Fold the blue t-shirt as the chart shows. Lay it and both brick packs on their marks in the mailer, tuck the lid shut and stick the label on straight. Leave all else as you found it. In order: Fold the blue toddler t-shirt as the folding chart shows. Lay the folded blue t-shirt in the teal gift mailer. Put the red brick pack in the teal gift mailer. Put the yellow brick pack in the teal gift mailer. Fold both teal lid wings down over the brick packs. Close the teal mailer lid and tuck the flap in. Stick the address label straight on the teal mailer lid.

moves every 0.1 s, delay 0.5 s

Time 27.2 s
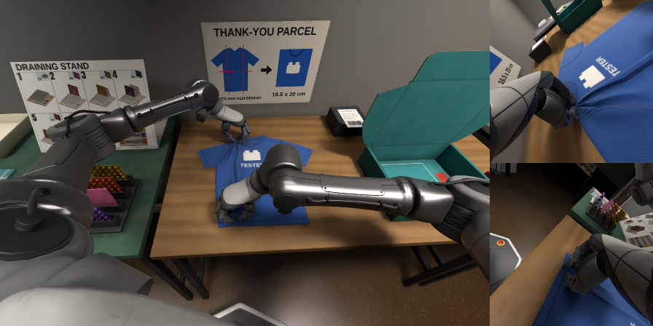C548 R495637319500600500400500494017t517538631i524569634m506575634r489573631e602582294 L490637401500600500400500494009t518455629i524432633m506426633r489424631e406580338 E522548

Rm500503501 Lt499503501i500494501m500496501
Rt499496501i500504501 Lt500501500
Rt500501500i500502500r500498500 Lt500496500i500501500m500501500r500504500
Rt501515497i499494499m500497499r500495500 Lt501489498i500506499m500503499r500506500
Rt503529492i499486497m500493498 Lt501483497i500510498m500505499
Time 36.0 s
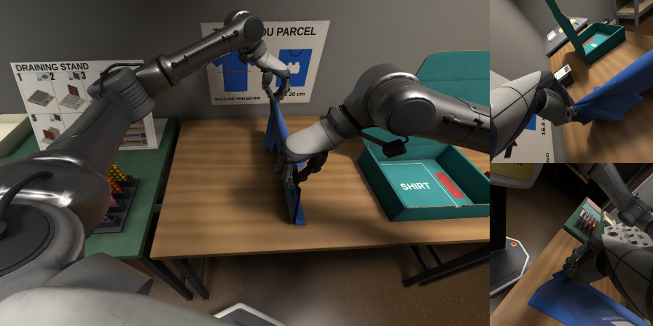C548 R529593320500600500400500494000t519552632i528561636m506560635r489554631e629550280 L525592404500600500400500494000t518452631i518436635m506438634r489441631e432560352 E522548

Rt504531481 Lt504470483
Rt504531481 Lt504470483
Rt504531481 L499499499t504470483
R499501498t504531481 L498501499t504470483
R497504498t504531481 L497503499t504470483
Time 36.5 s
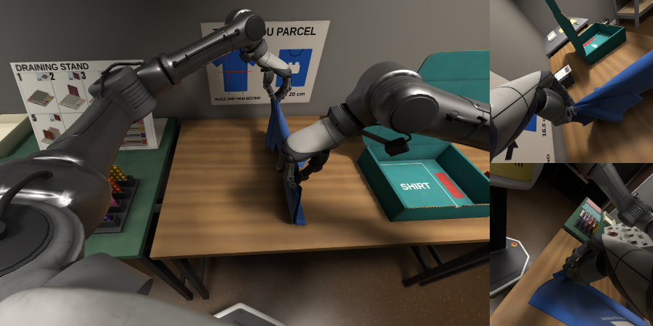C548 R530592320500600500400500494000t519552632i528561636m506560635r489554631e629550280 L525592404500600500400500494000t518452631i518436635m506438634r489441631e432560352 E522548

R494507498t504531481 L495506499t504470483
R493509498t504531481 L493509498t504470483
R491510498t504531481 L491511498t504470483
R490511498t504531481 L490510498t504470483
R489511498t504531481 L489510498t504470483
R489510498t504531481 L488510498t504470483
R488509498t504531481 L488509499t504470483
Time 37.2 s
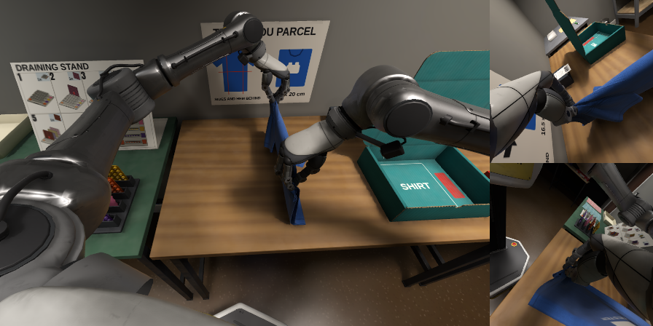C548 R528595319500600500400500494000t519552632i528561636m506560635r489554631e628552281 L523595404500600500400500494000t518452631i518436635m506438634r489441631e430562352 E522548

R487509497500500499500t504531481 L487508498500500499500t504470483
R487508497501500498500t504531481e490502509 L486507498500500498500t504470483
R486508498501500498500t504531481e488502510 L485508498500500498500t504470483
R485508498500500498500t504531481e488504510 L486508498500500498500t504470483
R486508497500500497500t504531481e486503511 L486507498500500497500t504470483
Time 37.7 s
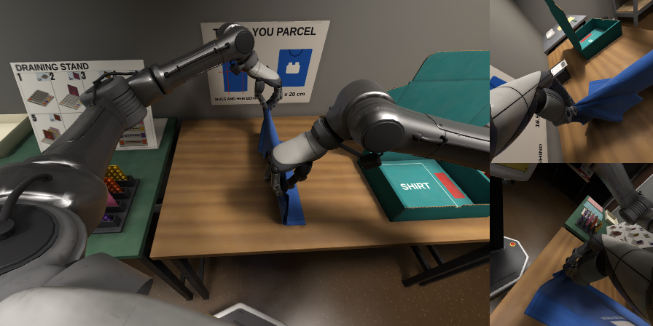C548 R522601319500600500400500494000t519552632i528561636m506560635r489554631e624556285 L517601404500600500400500494000t518452631i518436635m506438634r489441631e425565350 E522548

R486507497501500497500t504531481e487503510 L486507498501500497500t503470483
R486507497501500497500t504531481e487501510 L486508498501500497500t503470483
R486508498501500497500t504531481 L486508498500500497500t503470483e489504495
R487509498501500497500t504531481 L487508498500500497500t503470483
R488509497500500497500t504531481 L488509498500500497500t503470483
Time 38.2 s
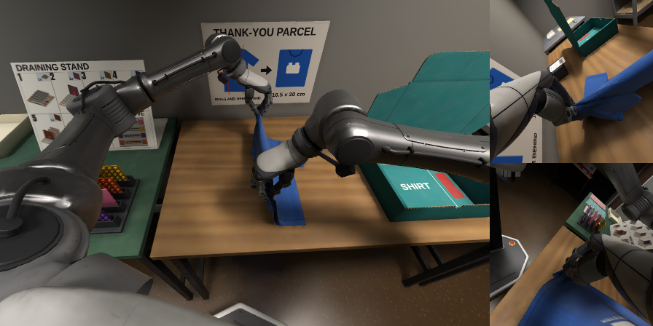C548 R514606319504600499400504494000t519552632i528561636m506560635r489554631e617558290 L510606403504600500400504494000t518452631i518436635m506438634r489441631e417569346 E522548

R488510498500500496500t504531481 L488509498500500496500t503470483
R487510498501500496500t504531481 L488510498500500495500t503470483
R487510497501500496500t504531481 L487510498500499495500t503470483
R488510497501500495500t504531481 L487510499500499495500t503470483
R488510498501500494500t504531481 L488511498501500495500t503470483
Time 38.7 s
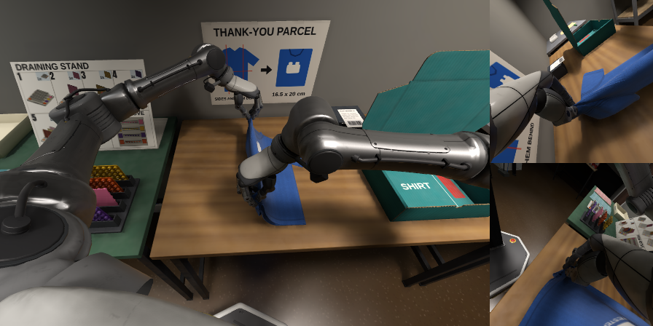C548 R507611318510599500401510494000t519552632i528561636m506560635r489554631e609558296 L502611403510599501401510495000t518452631i518436635m506438634r489441631e409571342 E522548

R488511498501500495500t504531481 L489511498501500495500t503470483
R488511498501500495500t504531481 L488510498500500495500t503470483
R488511497500500494500t504531481 L488510499500500494500t503470483
R488510498501500494500t504531481 L488511498500500494500t503470483
R489511498501500494500t504531481 L488511498500500494500t503470483
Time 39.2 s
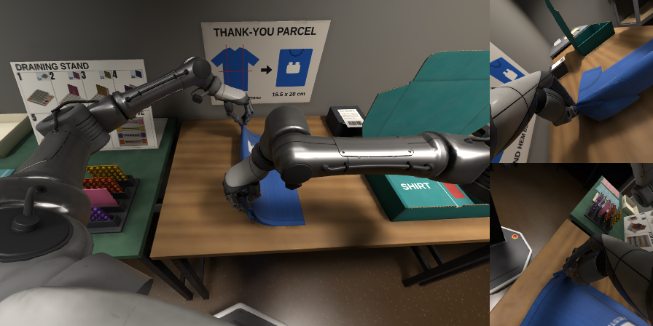C548 R500617318519598501402519494000t519552632i528560636m506560635r489554631e599559301 L496617403519598501402519494000t518451631i518436635m506438634r489441631e402576337 E522548

R489511497501500494500t504531481 L489511498501500494500t503470483
R488512497501500494500t504531481 L489512498501500493500t503470483
R488512498501500493500t504531481 L489511498500500493500t503470483
R489511498501500493500t504531481 L489512499500500493500t503470483
R489511498501500493500t504531481 L489512498501500493500t503470483
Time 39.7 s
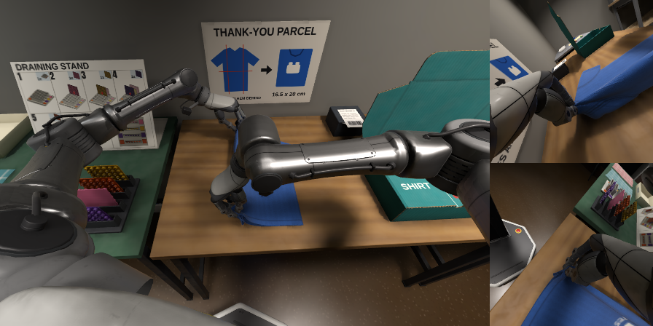C548 R494623318530595501405530494000t519552632i528560636m506560635r489554631e588560306 L489623402530595502405530494000t519451631i518436635m506438634r489441631e398582332 E522548

R490510498501500494500t504531481 L490510498501500494500t503470483
R492509497501500494500t504531481 L492508498500500494500t503470483
R495506498500500496500t504531481 L494507499500500495500t503470483
R496504499500500497500t504531481 L497505499500500497500t503470483
R498503499t504531481 L500505499t503470483
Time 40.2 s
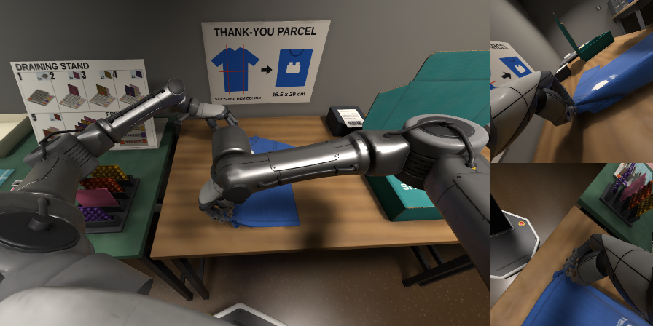C548 R488630317542591502410542495000t519552632i528560636m506560635r489554631e574560309 L484630402542591503410542495000t519451631i518436635m506438634r489441631e396590326 E522548

R501498500500500501500t504531481 L499500501500500500500t503470483r500501500
Rt504531481 Lt503470483
Rt504531481 Lt503470483
Rt504531481 Lt503470483
Rt504531481 Lt503470483
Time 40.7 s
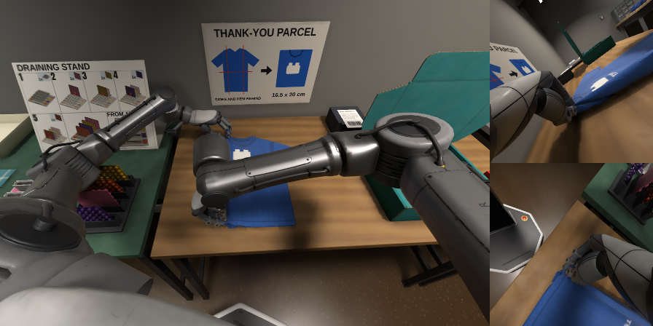C548 R485634317550586503414550495000t519552632i528560636m506560635r489554631e566560311 L480633402549587504413549495000t519451631i518436635m506438634r489441631e395593325 E522548

Rt504531481 L500500499t503470483
Rt504531481 Lt503470483e499494503
Rt504531481 Lt503470482
Rt504531481 Lt503470482e499493503
Rt504531481 Lt503470482
Rt504531481 Lt503470483
Rt504531481 L501498499t503470483
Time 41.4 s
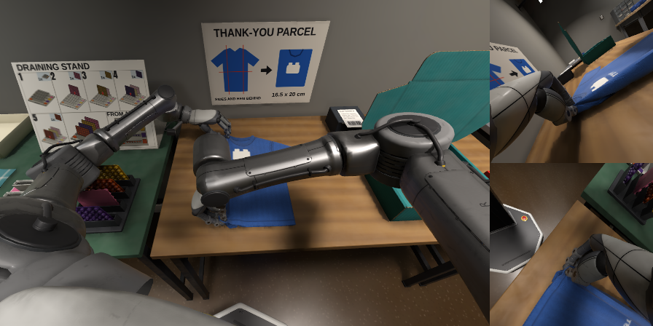C548 R485634318549587502413549495000t519552632i528560636m506560635r489554631e567560310 L480633403549587504413549495000t519451631i518436635m506438634r489442631e395592325 E522548

Rt504531481 Lt503470482
Rt504531481 L500499499t503470482
Rt504531481 Lt503470482
Rt503529483i493477489 L501499498t503474486i504522491m500509496
R501500499500500502500t501517491i494484493m500492496r500503500 L501499498500500502500t502478489i504519493m500508497
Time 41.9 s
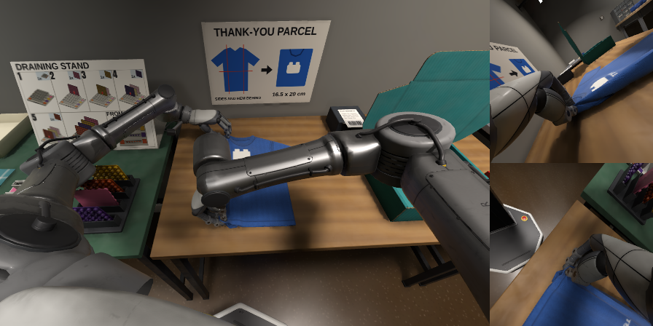C548 R485633317549587502413549495000t519552632i528560636m506560635r489554631e568560310 L480633402549587504413549495000t519451631i518436635m506438634r489442631e394590325 E522548

Rt499498500i497495498m500498499r500506500 L501499499500500503500t502480490
R501499499500500502500t498487503i499501499m501503500r500509500 L501499499500500503500t500490496i497512496m501504499r500498500
R500499498500500503500i499499499m501502500r500505500 L501499499500500503500t498505502i499504499m501498501r500495500
R500500498500500503500t497486502i499502499m501506500r500506500 L501500499500500503500t498513503i500499500m501495501r500493500
R501500499500500502500t499494501i500502500m500502500r500502500 L501500499500500503500t498513503m500496501r500495500
R501500499500500502500t499495500i500505500m500505500r500505500 L501499499500500503500t498514502i500495500m500494501r500495500
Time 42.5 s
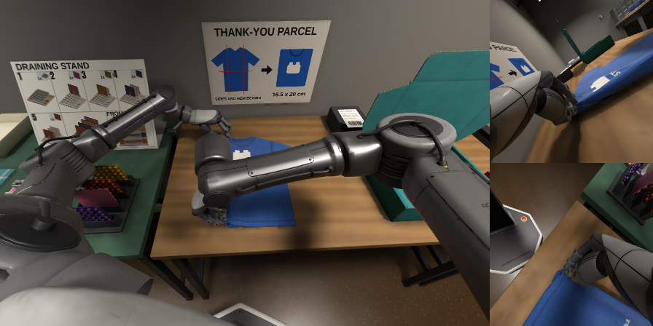C548 R485634317548588502412548495000t519551632i526562636m506559635r489556631e569561310 L480633402547588503412547495000t519450631i525437635m506440634r489442631e394589326 E522548

R500499499500500503500t500499500i500503500m500502500r500502500 L501499499500500504500t499504500i500498500m500498500r500499500
R500499499500500503500t500497499i500505500m500505500r500505500 L501499498500500504500t499503500i500496500m500496500r500496500
R501500499500500502500t500499500i500502500m500502500r500502500 L502499498500500503500t500499500i500499500m500499500r500498500
R501500499500500502500t499496500i500504500m500504500r500505500 L501500498499500503500t499504500i500495500m500496500r500495500
R501499499500500503500t500498500m500502500r500502500 L501500499499500503500t500502500i500498500m500498500r500498500
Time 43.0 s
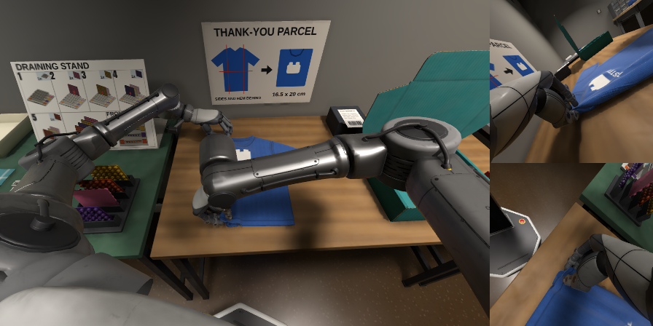C548 R485634317544590502410544494013t516535635i525564635m507564635r489564631e571562309 L480633402542591503410542495013t516464635i525435635m506435635r489435631e394587327 E522548

R501499499500500503500t499495500i500505500m500505500r500505500 L501499499500500503500t499505500i500495500m500495500r500495500
Ri500504500 L501499499500500503500i500496500m500496500r500496500
hold
hold
hold
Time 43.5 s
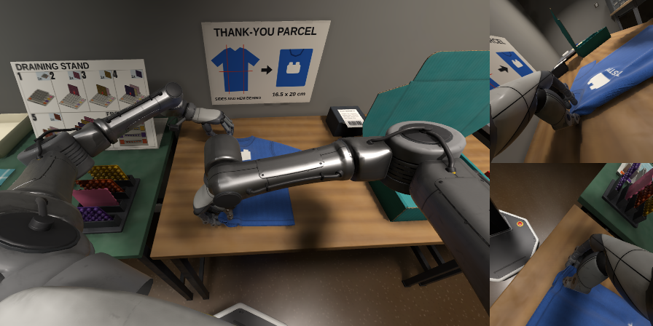C548 R485634317539592502408539494022t515532634i525570635m507570635r489570631e574564308 L480634402536593502407536494022t515469634i525430635m507430635r489430631e395586328 E522548

hold
R499497498500500503500t500499500i500501500m500501500r500501500 L499496498500500502500t500502500i500499500m500499500r500499500
R498494498500500505500 L498493498500500505500t500501500i500499500
R498490499500500507500t500497500i500502500m500503500r500503500 L498489498500500507500t500503500i500498500m500498500r500498500
R497487499500500509500t500498500m500501500r500502500 L498486498500500509500t500501500i500499500m500499500r500499500
R498485499500500510500t499496500i500503500m500503500r500503500 L498484499500500510500t499504500i500497500m500497500r500497500
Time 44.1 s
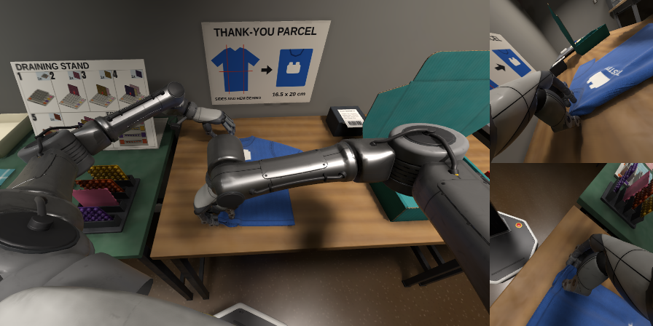C548 R485634317538593502408538494029t515528634i525574635m507573635r489574631e575564308 L480634402534594502406534494029t515472635i525426635m507426635r489426631e395585329 E522548

R500484499500501510500t500499500i500502500m500501500r500501500 L500482499500500509500t500501500i500499500m500499500r500499500
R502482499499500509500t499496500i500504500m500504500r500503500 L502482499500500508500t499504500i500496500m500496500r500496500
R505482499499500508500t500499500i500501500m500501500r500501500 L504481499500500507500t500501500i500499500m500499500r500499500
R506483498500500507500t499496500i500503500m500504500r500504500 L506482498499500507500t499504500i500497500m500496500r500496500
R508483498500500507500t500499500i500501500m500501500r500501500 L508481498500500506500t500501500i500499500m500499500r500499500
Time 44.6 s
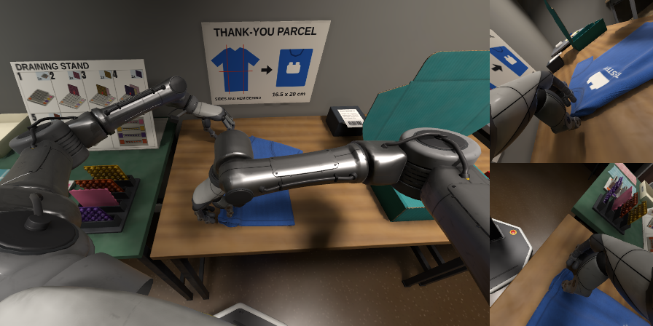C548 R483629317524597502403524494034t514525634i525576635m507576635r489577631e581566307 L478629402521598501402521494034t514474635i525424635m507424635r489424631e394578331 E522548

R511483498499500506500t499497500i500503500m500504500r500504500 L511481498500500505500t499504500i500496500m500496500r500497500
R513483498499500506500t500499500i500501500m499501500r500501500 L513481498500500505500t500500499i500499500m500499500r499500500e511488510
R515483498499500505500t499497500i500503500m499503500r500503500 L515482498500500504500t499503500i500497500m500497500r500497500
R517483498500500504500t500499500i500501500m500501500r500501500 L516482498500500503500t500501500i500499500m500499500r500499500
R517484498t500497500i500503500m500502500r500503500 L517484497t499503500i500497500m500497500r500497500
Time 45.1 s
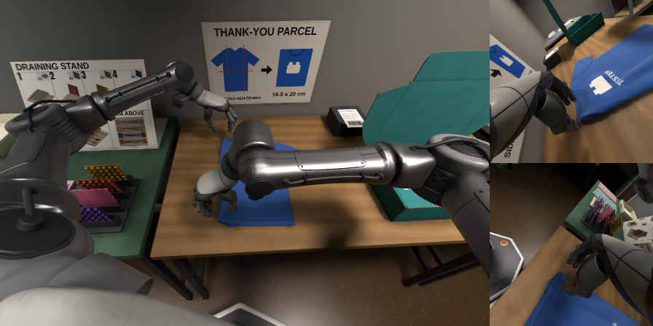C548 R485619317509600501401509494042t514521634i525580635m507580635r489581631e591567303 L480620402507600501400507494042t514478635i525420635m507420635r489419631e396570335 E522548

R515486498500500501500t500499500i500501500r500501500 L516486498500500501500t500501500i500499500m500499500r500499500
R512490498t500498500i500502500m500502500r500502500 L513489498t500502500i500498500m500498500r500498500
R510493499m500501500 L509492498i500499500
R505496499499500500500 L505495499
R502498499 L502498499
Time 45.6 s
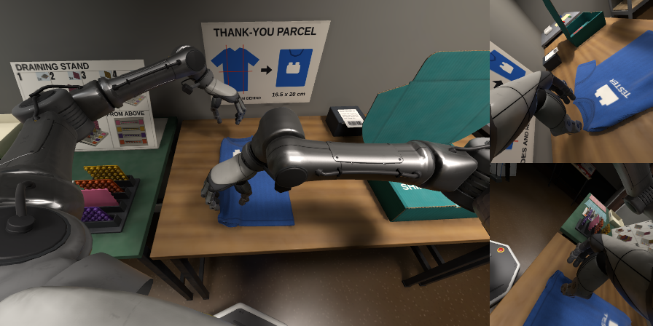C548 R492611316501600501400501494048t513519634i525583635m506583635r489583631e602564299 L487611401501600500400501494048t513481634i525417635m507417635r488417631e401565340 E522548

hold
hold
R504501499 L505500498
R509502499 L510501499
R515504500 L516503499
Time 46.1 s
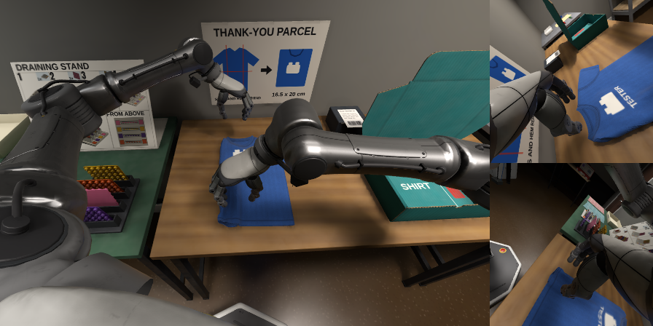C548 R496607316500600500400500494051t513517634i525584635m506585635r489585631e605562298 L491607401500600500400500494051t513483634i525416635m507415635r488415631e404564341 E522548

R518506501 L519506499
R520509502 L522509499
R521511502 L523510500
R521513502 L522512500
R519514501 L520513499
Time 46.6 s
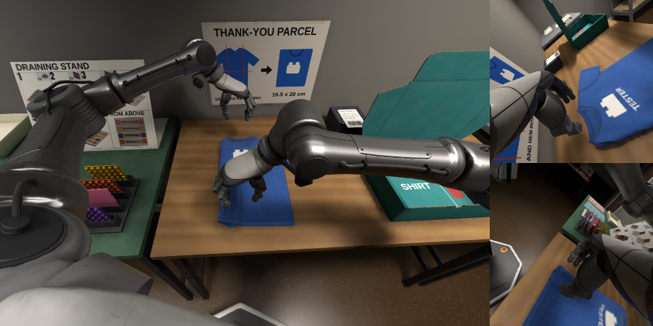C548 R500609317500600500400500494051t513517634i525585635m506585635r489585631e609563296 L495609401500600500400500494051t513483634i525416635m507415635r488415631e407565343 E522548

R516514501 L517514499
R514515501 L515515499
R512517501 L513516499
R510517501 L511517499
R509519501 L509519499
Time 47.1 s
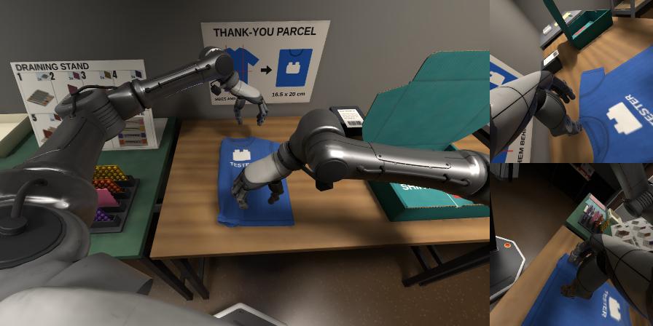C548 R510615318500600500400500494051t513517634i525585635m506585635r489585631e616566289 L507615402500600500400500494051t513483634i525416635m507415635r488415631e415570346 E522548

R508520501 L508519499e511509501
R506519500 L506519499e510508501
R504518500 L504517499e508508500
R502514499 L502513498
R501509499 L502509498
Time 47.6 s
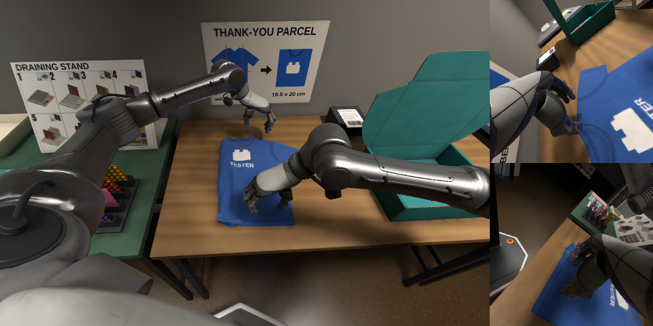C548 R517625320500600499400500494051t513517634i525585635m506585635r489585631e619571285 L513625402500600500400500494051t513483634i525415635m507415635r488415631e421576346 E522548

R500504499 L501505499
R500501499 L500501499
hold
hold
R501502499 L500501498
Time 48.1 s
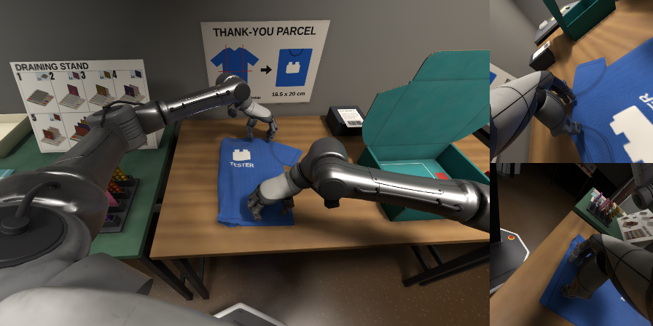C548 R519634320500600499400500494051t513517634i525585635m506585635r489585631e620576283 L515634402500600500400500494051t513483634i525415635m507415635r488415631e424579346 E522548

R501504499 L500504498
R500505499 L501505499
R500505498 L501504499
R500503498 L500502499
hold
hold
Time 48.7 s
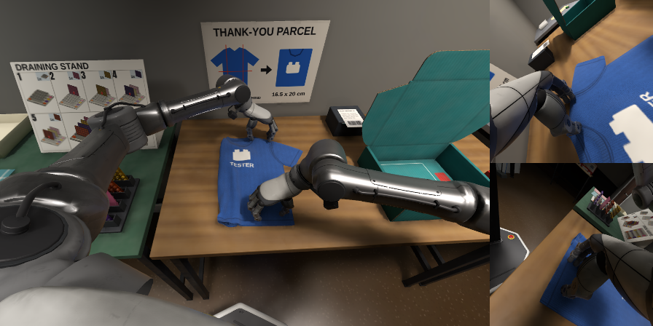C548 R519635320500600499400500494051t513517634i525585635m506585635r489585631e620577283 L515635402500600500400500494051t513483634i525415635m507415635r488415631e424580345 E522548

Rt500502500i500499501m500499501r500498500 Lt500498500i500502500m500502500r500501500
Rt501510499i500496500m500498500r500495500 Lt501491499i500504500r500505500
Rt501519497i499491499m500496499r500494500 Lt501483497i499509499m500505499r500506500
Rt502523496i499488498m500493499r500495500 Lt502479496i499512498m500506499r500505500
Rt501515497r500495500 Lt501484497m500506499r500504500
Rt499504499m500495500r500494500 Lt499495500m500504500r500505500
Rt498497501i500498500r500495500 Lt498501501i500502500m500503500r500505500
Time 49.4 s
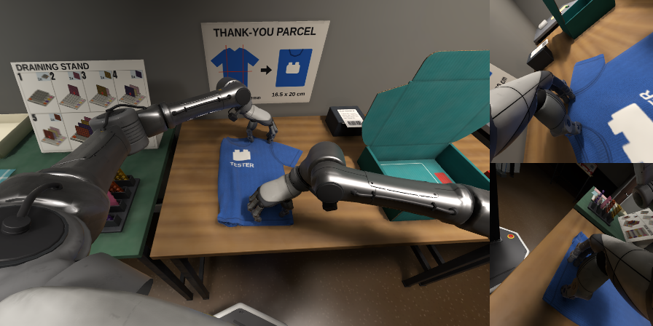C548 R518636321500600500400500494050t513517634i525584636m506584635r489584631e619578283 L515636403501600500400501494050t513483634i525416635m507416635r488416631e425580346 E522548

Rt498493502i500501501m500500501r500499500 Lt498506501i500499501m500500501r500502500
Rt498489502i501505501m500502501r500503500 Lt498511502i501495502m500498501r500497500
Rt498487502i501506501m500504501r500506500 Lt498513502i501494502m500497501r500495500
Rt498489501i501507501 Lt498511502i501493501m500497501
Rt498491501i501506501m500504501 Lt498509501i501494501m500497500r500498500
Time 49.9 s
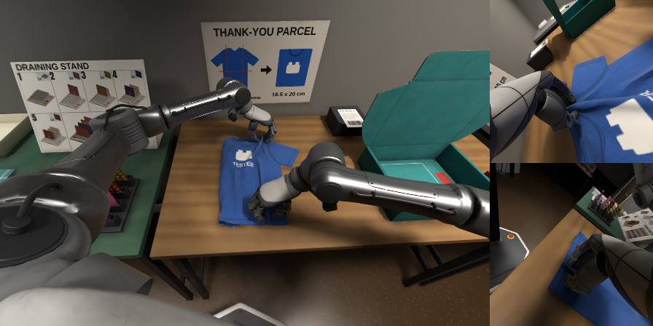C548 R518636321500600500400500494020t517538631i524572634m506576634r489575631e619578283 L515636403501600500400501494021t517462632i524428634m507423634r488424631e425581346 E522548

Rt499493501 Li500494500r500499500
Rt499494501i500504501m501503501 Lt499506500
Rt500500501i500501501m500500501r500498500 Lt500500501i500500501m500502500r500501500
Rt501508499i500498500m500499500r500495500 Lt501492499i500504500m500502500r500505500
Rt502522495i499490498m500495499 Lt502478495i499512498m500505499
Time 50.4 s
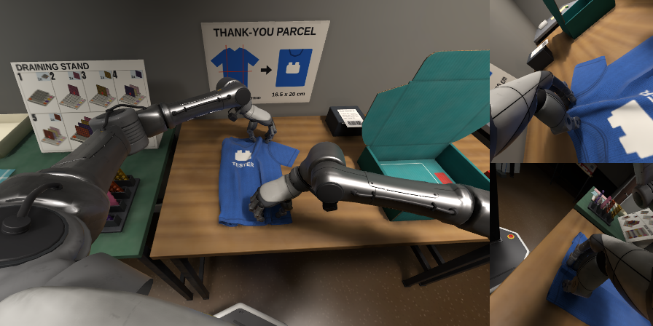C548 R519636321500600500400500494036t514525633i525577635m506578634r489579631e620578283 L515636403501600500400501494037t514475634i525423635m507422635r488421631e425580346 E522548

Rt503534490i498483496m500491498r500496500 Lt504465489i498520495m499509498r500504500
Rt503532488i498481495m500490497r500497500 Lt503471489i499518495m499509497r500503500
Rt501517494i499488497m500492499r500496500 Lt500486496i499510498m500507499r500504500
Rt498501500i500495499m500496500r500494500 Lt498496500i500505499r500505500
Rt498496503i500498501m500499502r500495500 Lt498503502i500502500m500500501r500502500
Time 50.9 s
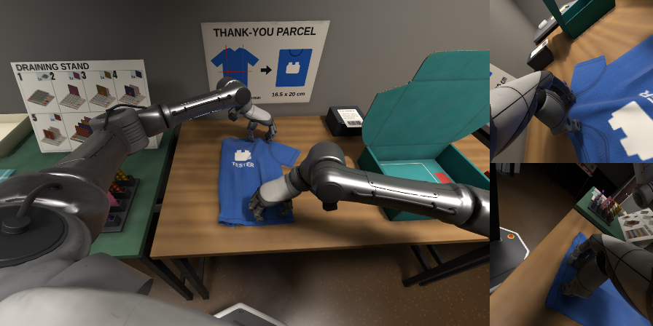C548 R519636321500600500400500494037t514525634i525578635m506578635r489577631e619578283 L515636403501600500400501494036t514475634i525422635m507422635r488424631e425580346 E522548

Rt497494504r500495500 Lt497514504i501496501m500497501r500498500
Rt497492504i501500501r500496500 Lt496520505i501492502m500495502r500496500
Rt498494502r500496500 Lt497518505i501491503
Rt499495502i501502501 Li501491502
Rt499496501m500501501 Li500495502m500500501r500501500
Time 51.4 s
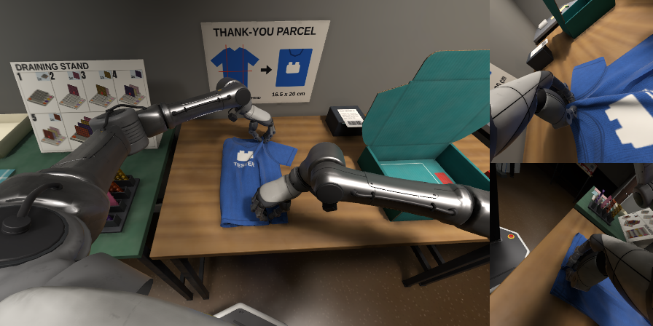C548 R519637320500600500400500494000t519549628i524565633m506567633r489570631e619578283 L515637402500600500400500494002t519451629i524435633m506431633r489430631e424580345 E522548

Rt499495501i500503501m500502501r500502500 Li500497501m500501500
Rt498492501i500506501m500504501r500506500
Rt498490501i501507501m500505501r500508500
Rt498491501i501507501 Li500499500m500501500
Rt499492501i501506501m500504501 Lt500501500
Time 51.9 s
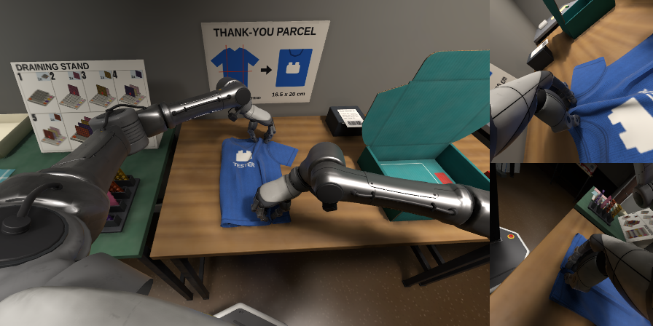C548 R519637321500600500400500494008t517541632i524564634m506567634r489564631e619578283 L515636403501600500400501494027t515471634i525427635m506427635r488426631e425580346 E522548

Rt499497501i500502501m500501501r500499500 Lt500498500i500502500m500502500r500502500
Rt500505499i500499500r500495500 Lt501493498i500505499r500505500
Rt501518496i499493498m500496499 Lt502482495i499510497m500504498r500506500
Rt503529490i498486496m500493498 Lt503473491i498515495m500507497
Rt503531486i498483494m500491496 Lt502474490i498515495m500508497
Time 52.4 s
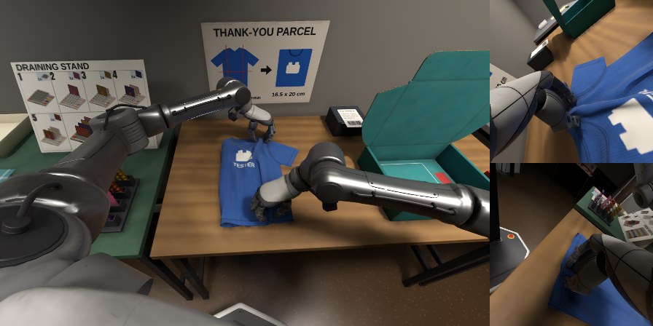C548 R519636321500600500400500494022t516532633i525569634m506570634r489572631e619578283 L515636403501600500400501494027t515471634i525427636m506428635r489428631e425580346 E522548

Rt502523489i499486495m500492498r500498500 Lt502477489i499514495m500508498r500502500
Rt502522489i499485495m500494498r500497500 Lt502477488i499515494m500507498r500502500
Rt502522489m500494498r500497500 Lt502475487i498517493m500508497r500503500
Rt502523488i497483494m500492498r500496500 Lt502475487i497518493m499508497r500503500
Rt502522489 Lt502474486i497519493m499509497
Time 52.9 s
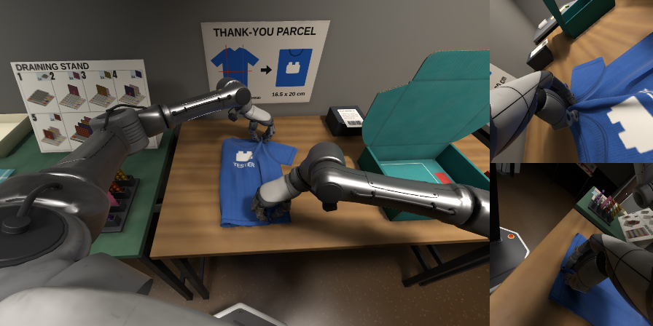C548 R519637320500600500400500494000t519548629i524563633m506565633r489567631e619578283 L515637402500600500400500494003t518454630i524437633m506434633r489434631e425580345 E522548

Rt502524487i497482493m499492497r500497500 Lt503474486r500502500
Rt502524488i498481493m499492497r500498500 Lt503472485i498520492m500509497r500502500
Rt502525486i498481492r500498500 Lt503471485i498521492m500509497r500502500
Rt503527485i498480491m500492496 Lt503471484i497521491m500510496r500502500
Rt503528484i497479491m500491496r500499500 Lt503470484i495521491m500511496r500502500
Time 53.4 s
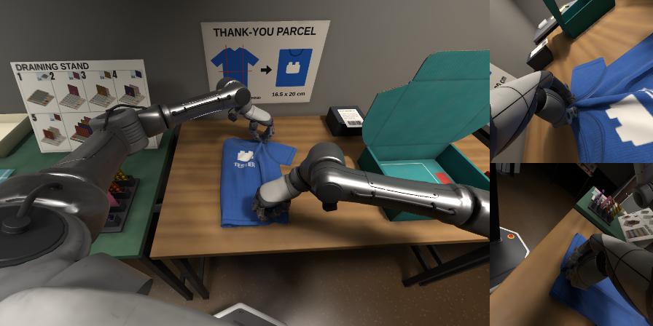C548 R519636321500600500400500494000t519549630i524563634m507563633r489563631e619578283 L515637402500600500400500494001t518453630i524437634m506436633r489437631e424580346 E522548

Rt503528484 Lt503470484i494521491r500502500
Rt503528484r500499500 Lt503471484
Rt503528484 Lt503470483i493522490m499511495r500502500
Rt503529484i500478490 Lt503470483i490517492m499512495r500502500
Rt503529484 Lt503470483
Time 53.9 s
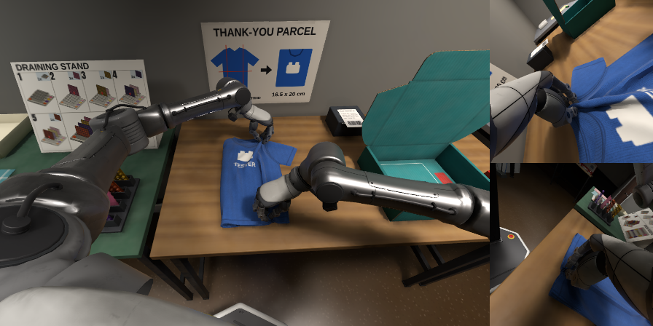C548 R519636321500600500400500494000t519549630i525563634m506561633r489560631e619578283 L515636403501600500400501494000t518453631i527438635m506438634r489440631e424580346 E522548

Rt503529484 Lt503470483i490517493
Rt503528484i495478491m500491496r500499500 Lt504469483r500501500
Rt503528484 Lt504469483i490517492m500512495
R500499499t503528484 L500498499t504468482i490518491r500501500
R500496499t503529484i502476490 L500495499t504468482m499513494r500501500
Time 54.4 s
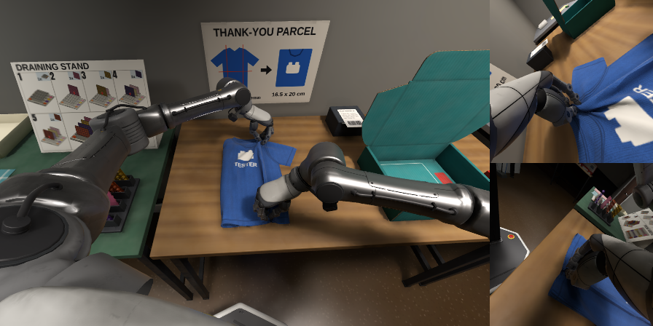C548 R519636321500600500400500494000t519550630i524563635m506560633r489559631e619578283 L515637403500600500400500494000t518452631i532442634m506439634r489443631e425580346 E522548

R499492499t503529483 L499491500t504469482i491520491r500501500
R498488498t503529483i501475489m500491496r500499500 L498487499t504470482i495526488m499514494
R498485498t503528484 L497484498t503470482
R497483498t503528483 L497483499t504470482i497528487
R495484498t503529484i491479491m499489495r500498500 L495483500t504470482
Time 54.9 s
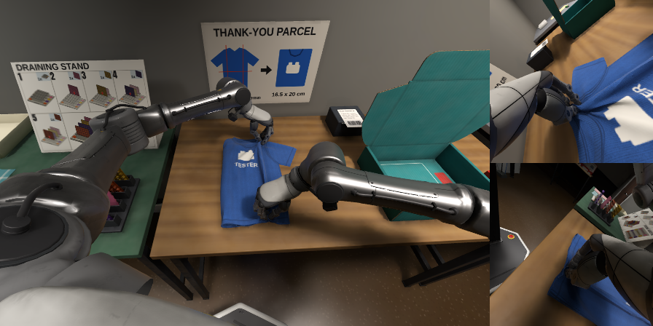C548 R518636321500600499400500494000t519550631i519564635m506559634r489558631e620578283 L515636402500600500400500494000t519450631i528439635m507438635r489444631e424580346 E522548

R493485498t503528484 L493483499t504469482
R492486498t503528484m499488495 L492484499t504469482
R491486498t503528483i491477489m499487494e495492507 L491485499t504469482r500501500
R490487498t503528483r500499500e494491508 L489485499t504470482
R489487498t503528483 L488485499t504470482
